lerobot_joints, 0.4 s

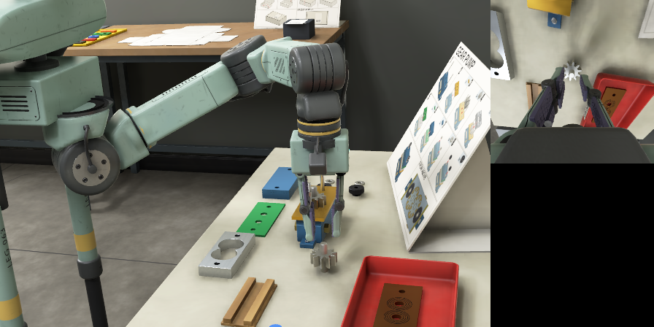R joints -42 111 78 100 68 97 19, 696 -101 942, 1 0 -100, 99 17 1, 26. Torso joints 574. Base. Camera 920 -1076 1406, -31 89 -34, 95 31 -7
{"j1.pos": -41.8, "j2.pos": 110.7, "j3.pos": 78.0, "j4.pos": 99.9, "j5.pos": 67.6, "j6.pos": 97.3, "j7.pos": 18.6, "grip.pos": 22, "t1.pos": 574.1, "forward.pos": 0.0, "left.pos": 0.0, "turn_left.pos": 0.0}

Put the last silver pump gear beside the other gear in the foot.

{"j1.pos": -42.2, "j2.pos": 109.0, "j3.pos": 79.9, "j4.pos": 101.8, "j5.pos": 69.5, "j6.pos": 95.2, "j7.pos": 18.0, "grip.pos": 22, "t1.pos": 574.1, "forward.pos": -0.1, "left.pos": 0.0, "turn_left.pos": 0.0}
